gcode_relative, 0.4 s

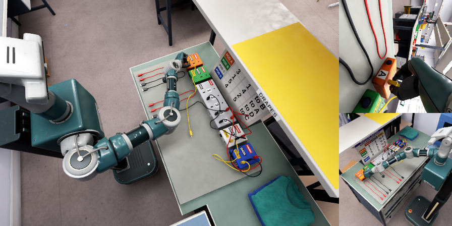R 646 298 888, 80 -3 -60, 1 100 -4, 2, tips 14 36 124, 16 61 125, 7 45 63, -10 43 56, -22 42 51. Base. Camera 330 -314 1723, 9 37 -92, 93 -36 -5

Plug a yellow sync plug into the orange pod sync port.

G91 G1 X-6.8 Y0.1 Z5.4 A0.0 B0.0 C0.0 S6.3
M100 (thumb) 0.5 -3.2 0.2
M100 (index) 0.1 3.7 -0.8
